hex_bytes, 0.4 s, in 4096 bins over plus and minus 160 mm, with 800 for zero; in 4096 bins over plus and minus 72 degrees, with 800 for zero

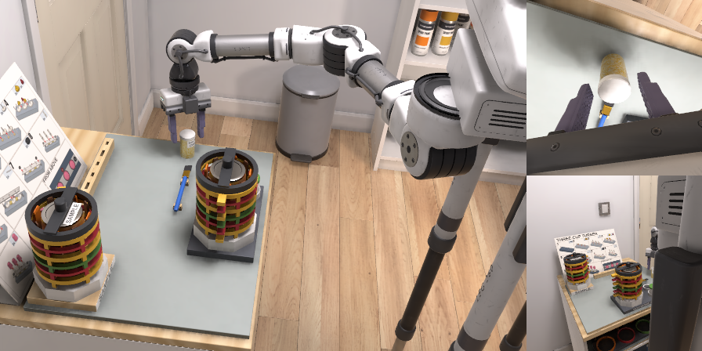R -110 931 1245, 6 99 -14, 91 0 42, 57. Base. Camera 1005, 5 64 76, 100 -8 0

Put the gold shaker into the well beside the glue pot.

8058007FF800800800D78800800800
